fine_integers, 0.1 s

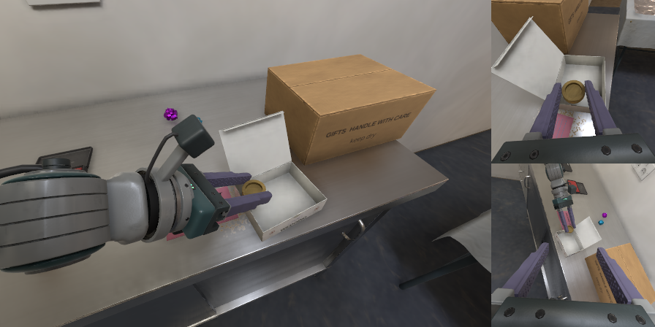R 352 -134 315, -4 78 -63, 88 33 35, 80. L 347 103 75, 75 -35 -57, -42 -91 0, 38. Camera 172 34 333, 62 29 -73, 43 -90 0
35195,-13361,31534,-12372,-21425,-9930,8000,34708,10316,7534,25529,-5695,13451,3790

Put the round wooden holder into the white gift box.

35201,-13359,31528,-12371,-21421,-9923,8000,37635,7490,6239,24455,-7578,12776,3300
